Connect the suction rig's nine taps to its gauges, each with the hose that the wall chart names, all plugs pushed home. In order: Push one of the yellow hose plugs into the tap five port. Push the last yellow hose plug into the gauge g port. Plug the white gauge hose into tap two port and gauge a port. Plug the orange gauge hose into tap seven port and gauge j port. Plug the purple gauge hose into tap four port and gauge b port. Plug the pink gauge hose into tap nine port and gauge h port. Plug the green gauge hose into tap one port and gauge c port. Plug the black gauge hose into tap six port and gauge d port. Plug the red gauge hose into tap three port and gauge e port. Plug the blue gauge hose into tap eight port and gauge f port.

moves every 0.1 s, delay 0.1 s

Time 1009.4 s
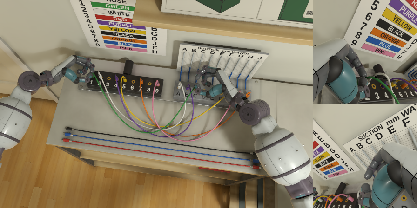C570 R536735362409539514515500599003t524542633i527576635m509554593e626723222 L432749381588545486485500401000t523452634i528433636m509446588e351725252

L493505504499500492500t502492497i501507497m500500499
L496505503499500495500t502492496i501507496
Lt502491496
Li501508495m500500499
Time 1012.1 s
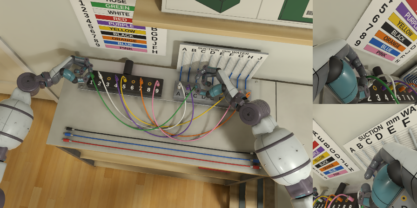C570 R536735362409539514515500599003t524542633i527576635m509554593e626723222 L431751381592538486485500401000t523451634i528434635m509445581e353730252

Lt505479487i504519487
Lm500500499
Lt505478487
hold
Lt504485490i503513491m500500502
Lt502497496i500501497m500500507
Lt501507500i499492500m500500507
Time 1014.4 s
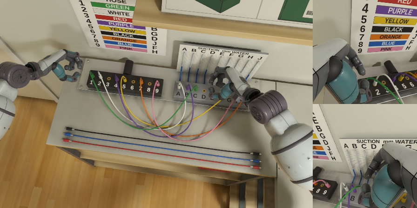C570 R552726350444582510516499599003t524542633i526576635m509554593e633693217 L422734373557582492486500401003t524459633i527425635m509445592e341703247

R528497469497499481500 L494487471502500519500
R530501465496499482500 L494491468502501519500e487482484
R531503462496500482500 L495494465502501519500e487484483
R531505461497500482500 L495497464501501518500e487488482
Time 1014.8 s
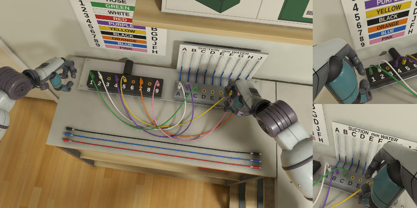C570 R566726335468595506516499599003t524542633i526576635m509554593e639686207 L418731359532595496486501401003t524459633i527425635m509445592e335695239

R532508460497499482500 L495501463501500517500
R531511461496499482500e514494472 L496504464501500517500
R530514462496500483500e511495475 L497508464501501517500
R529518462496500483500e511499475 L497512464501501517500
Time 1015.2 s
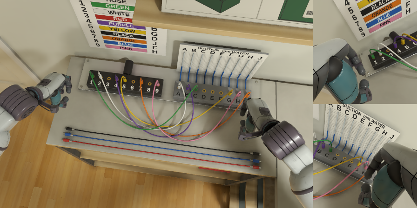C570 R580731317494600502516499599003t524542633i526576635m509554593e645684194 L414733344507600500486501401003t524459633i527425635m509445592e330693232

R528521463497499482500e510502475 L498516465501501518500
R525527466497499482500 L499521467501500518500
R521531470496500483500 L500525472501500518500
R516533478496500484500 L500528479500500517500
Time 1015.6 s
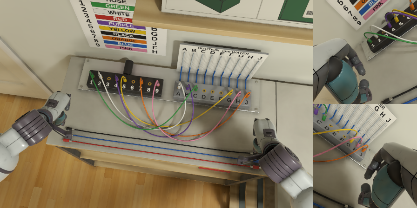C570 R591740304516599499515499599003t524542633i526576635m509554593e648686186 L412739331484599504486502401003t524459633i527425635m509445592e328693229

R510533485497500486500 L501530485500500515500
R505530492498500490500 L501527491500501510500
R502525496498500495500e498504506 L500522496
R500514498e499500503 L500513498499500502500
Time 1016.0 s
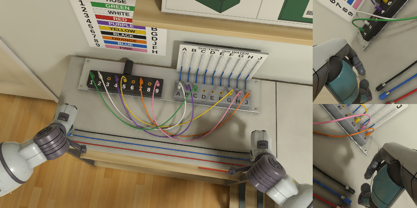C570 R596754298533594495515500599003t524542633i526576635m509554593e649690186 L411752325467594506486501401003t524459633i527425635m509445592e329696231

hold
L500500500500500500500
L500500500
R499501500 L500502500
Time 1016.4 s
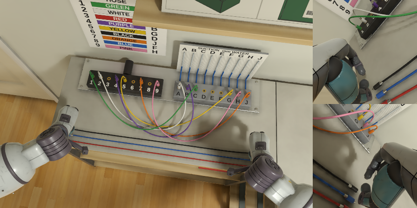C570 R596755297534594495515500599003t524542633i526576635m509554593e648690186 L411753325466594505486500401003t524459633i527425635m509445592e329697232

R497508501500499499500 L502509499e503500503
R496516502501498498500 L504517499500499501500e503501505
R496521502501498497500 L505521499501499502500
R497522501500498498500 L505522499501499502500
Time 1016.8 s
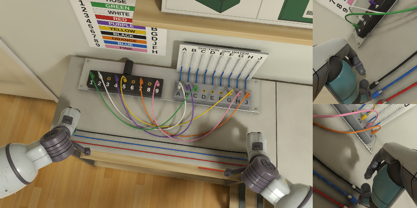C570 R595761298536593496513499599003t524542633i526576635m509554593e648692188 L412759325465593505487501401003t524459633i527425635m509445592e330698233

R497518501500498499500 L503519499
R498516500501499499500 L501516499501500501500
R499513500501499499500 L500514499
R500511500 L500512500
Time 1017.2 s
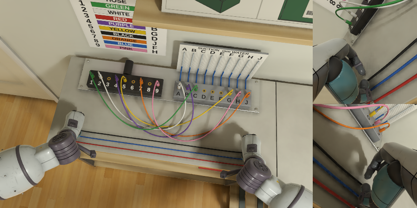C570 R594768298538593497511498599003t524542633i526576635m509554593e647694189 L413766324463593506487501401003t524459633i527425635m509445592e331700235

R500509500 L500509500
R500507500 L500506500
hold
hold
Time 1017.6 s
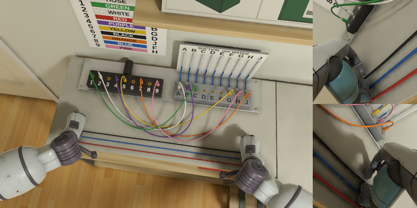C570 R594770298538593497511498599003t524542633i527576635m509554593e647695190 L413769324463593506487502401003t524458633i527425635m509445592e332701235

Ri500499500 L500502500
Rt500499500i500499501
Lt500500501
Rt500500501
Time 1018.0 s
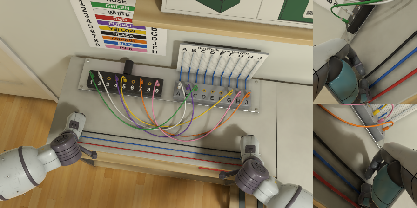C570 R594770298538593498511498599002t524542633i527575635m509554593e647695190 L413769324463593506487502401003t524458633i527425635m509445592e332701235

Rt500504500i500497500 Lt500497500i500504500
Rt500505500i500495500 Lt500496500
Lt500496500i501504500
Rt500503500i500495500 Lt500497500i501504500
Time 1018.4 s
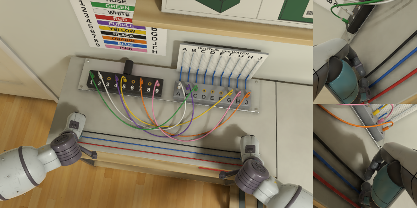C570 R594770298538593498511498599000t524546633i527571635m509554593e647695190 L413769324463593506487502401000t524455633i527429635m509445592e332701235

Rt500503500i500495500 Lt500497501i501504501
Rt500503500 Li500504501
Rt500503500i500496500 Lt500497500i500504500
Rt500499500i500496500 Lt500501500i500505500
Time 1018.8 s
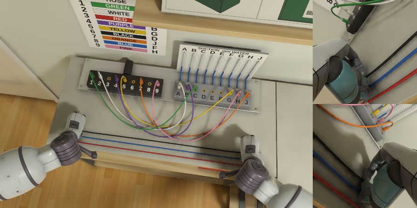C570 R594770298538593498511498599000t524548634i527568635m509554593e647695190 L413768325463593506487502401000t524452634i528432636m509445592e332701235

Ri501495500
Ri501495499 Li501505499
Ri501495499 Lt500498498i500501499
Rt501507497i501495497m500500499 Lt501489495i502508495m500500498
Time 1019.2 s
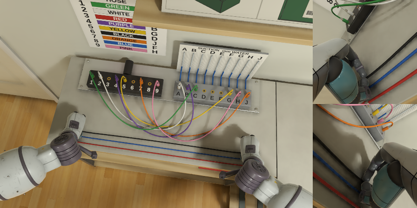C570 R594770298538593498511498599000t524546634i528565636m509554593e647695190 L413768325463593506487502401000t524454634i528435636m509445592e332701235

Rt502515492i502488492m500500496 Lt502481490i503515490m500501496
Rt503522487i504482487 Lt503477487i504520487
Rt503522487i504481487m500500496 Lm500500496
Rm500500496 Lm500500496
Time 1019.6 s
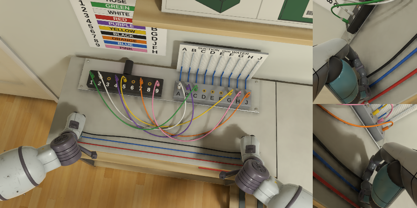C570 R594770298538593498511498599000t525547633i528565635m509554589e647695189 L413769325463593506487502401000t525452634i528435635m509446588e332701235

Ri504481487m500500496 Lm500500496
Rt503520489i504483489m500500496 Lm500500496
Rt503521487i504481487m500500496 Lm500500496
Rm500500496 Lm500500496
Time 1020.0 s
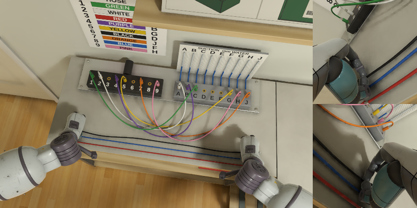C570 R594770298538593498511498599000t525548633i528565635m509554584e647695189 L413769325463593506487502401000t525452634i528435635m509446584e332701235

R501501500m500500496 L500500500m500500496
R500497501 L500496500m500499497
R500492501m500501498e500494500 L501491500
R499488500t502519489i503483489m500501498e500492500 L501488500t502482490i503516490m500498498
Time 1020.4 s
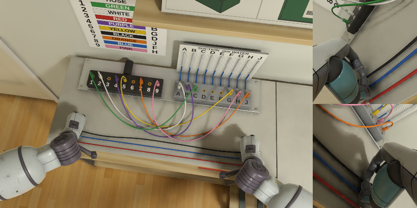C570 R594769298538593497511498599000t525548633i528565635m509555580e647694189 L413767325463593506487502401000t525452634i528435635m509445579e331701235

R498486499t502515492i503486492m500501497 L501487500t501486492i502512493m500499498e502493502
R498485500t501511494i502490494m500501497 L501486500t501489494i502510495
R499486501t501511494i502490494m500501499 L502486501
R500494500 L501493500m500500501
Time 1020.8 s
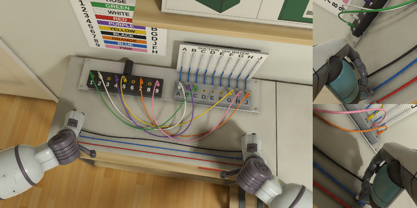C570 R593763298538592498511498599000t526548634i530565636m509556577e647692189 L414761324463593506487502401000t526453634i531435636m509444577e332698235

Rm500500501 Li499510494
Rm500500501
hold
hold
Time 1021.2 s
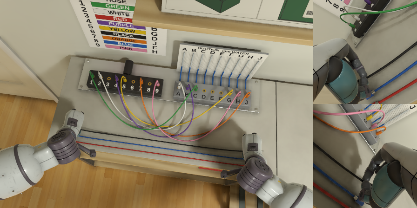C570 R593762298538593497511498599000t525548634i528565636m509556578e647692189 L414760325463593506487502401000t524453634i528435636m509444578e332698235

hold
R499488502500500505500 L501488502499500495500
R497475505501500511500 L504475504498500490500
R493465510502500514500t501512493i502489493 L509466508498500486500t501487493i502511493
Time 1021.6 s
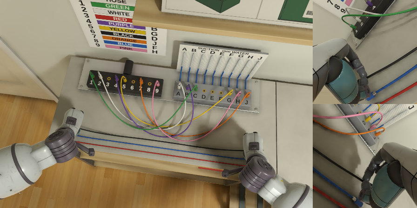C570 R592757300531595498511499599000t525548634i528565636m509556578e648691187 L415755325470595505487501401000t524453634i528435636m509444578e331697233

R489463516502501515500 L516464513498500485500t501488494i502510494
R483464524501501516500t500512494e496489507 L522465519498500485500t501486492i502512492e504491508
R479467529501500516500t499511494i498490494e494489516 L527467523498500484500e510489514
R478469531502500515500t500513493i498488493e493492517 L530469526498500484500t501488494i502510494
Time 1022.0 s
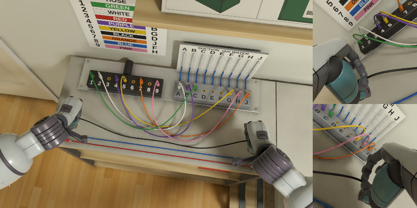C570 R586744307511599500512499599000t526548634i532565636m509556578e648688188 L424742331489599502487500401000t525453634i529435636m509444578e331695235

R476472532502500515500t501515491i500486491e490494522 L532472526499500485500t500486492i500512492
R475474533502500515500t503517490i504484489e489497524 L533475526499500486500t501484491i500514491
R474477534502500514500t503519489i503482488e488498525 L534478527499500486500t501482489i500516489
R473482535502500514500t503521487i504480486e488499524 L535482528499500485500t501480488i501518488
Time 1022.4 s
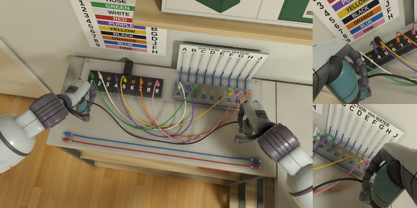C570 R573730324487599502513499599000t524548634i528565636m509556578e642685200 L441729343514599498487500401000t524452634i528435636m509444578e340691246

R472483537502501515500t504522486e486501526 L536484529499500485500t503478486i504520486
R472487537502501516500i505480485e486504525 L536487529499500484500t504477485i505520485
R472491537503500517500 L537491529499500483500
R473496536503500517500 L535497528498500483500
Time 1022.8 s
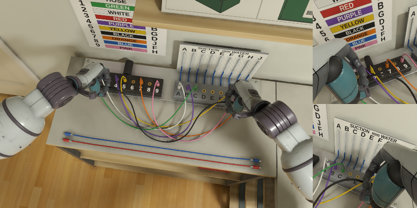C570 R560724340464593505513500599000t524548634i528565636m509556578e636686213 L458722355536593494486499401000t524452634i528435636m509444578e350693256

R475500534503501518500 L534500527498500482500
R478504530503501518500 L530504524499500482500
R481508526503501518500e491520513 L525509521499500482500
R484512521503501518500 L520512517499500482500
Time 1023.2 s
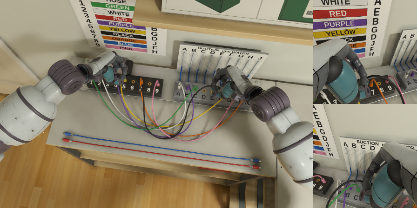C570 R549724354441581508514500599000t524548634i528565636m509556578e630693221 L473722366559580490485499401000t524452634i528435636m509444578e358700262

R487516516502501519500 L516516513498500482500
R491520512502501519500 L512519509498500482500
R495521508502501517500 L507521506498499482500e500530496
R498522504502501513500 L503522503499499486500e498524495
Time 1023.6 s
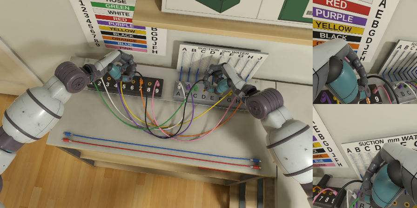C570 R544730360422562511515501599000t524548634i528565636m509556578e628706223 L480729370577562487484499401000t524452634i528435636m509444578e360712263

R499521502502501508500 L501521501500500492500
R500513500501500504500t503521488i504481487 L500513500500500496500
Rt503517490i504484490m500500499 Lt503479487i504519487
R500501499t502513493i502488493 Lt503482490i504516490
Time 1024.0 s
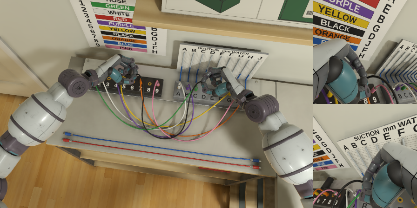C570 R543735361418556512515500599000t524548634i528565636m509556578e628713222 L480734370582556487484500401000t524452634i528435636m509444578e360717262

Rt502511494i502490494 Lt502486492i503512492m500500499
L500501500t501488494i502510494
Rm500500501
Lt502488493m500500501
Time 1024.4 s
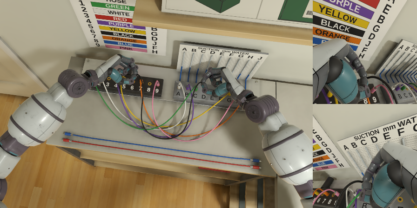C570 R543736361418556512515500599000t524548634i528565636m509556577e628713222 L480734370582556487484500401000t524452635i528435636m509444577e360717262

R501500500 L500501500
hold
hold
hold
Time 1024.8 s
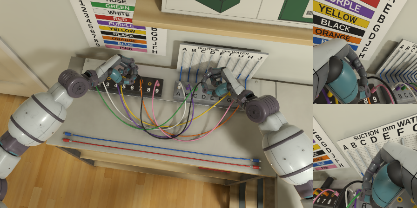C570 R544736361418556512515500599000t524548634i528565636m509556578e628713222 L480735370582556487484500401000t524452635i528435636m509444578e360718262

hold
L495505503
L491512505
L491517505
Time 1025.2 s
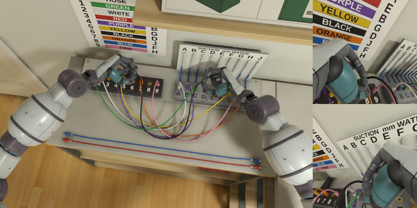C570 R544736361418556512515500599000t524548634i528565636m509556578e628713222 L478737372582556487484500401000t524452635i528435636m509444578e360719261

L494518503
L497517502
R500500500 L500517501
L505512499
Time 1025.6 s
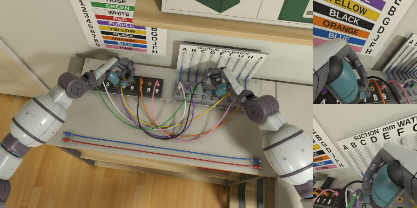C570 R544736361418556512515500599000t524548634i528565636m509556578e628713222 L476744373582556487484500401000t524452635i528435636m509444578e361723261

L510507498e503499502
L513504498t502487493i503512493
L513503499t502485491i503514491
Lt502487493i503512493
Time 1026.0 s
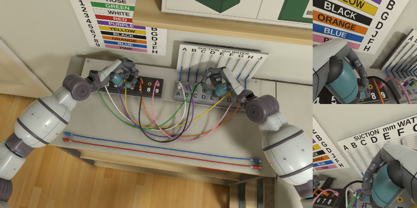C570 R544736361418556512515500599000t524548634i528565636m509556578e628713222 L481746372582556487485500401000t524452635i528435636m509444578e362723262

L500502500t502488493i503510493
hold
L499500500
Li495509494
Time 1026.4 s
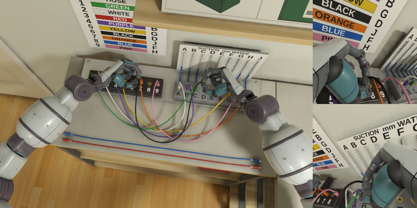C570 R543736361418556512515500599000t524548634i528565636m509556578e628713222 L481747372582556487484500401000t527452634i536437635m509444578e362723262

Li494508495
Li496509494
hold
hold
